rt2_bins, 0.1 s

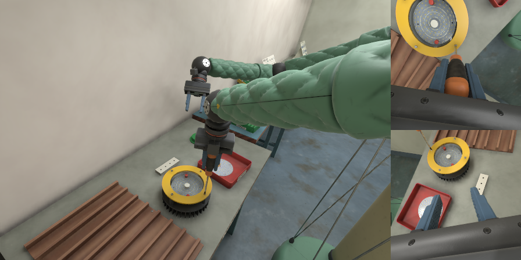R 834 -241 264, 7 71 -70, 99 -10 0, 50. L 768 63 223, 0 0 -100, -99 13 0, 27. Base. Camera 841 551 658, -2 -85 -53, -100 -3 9

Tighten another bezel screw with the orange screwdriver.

0 128 128 128 128 128 128 140 128 128 128 128 128 88 254 128 128 128
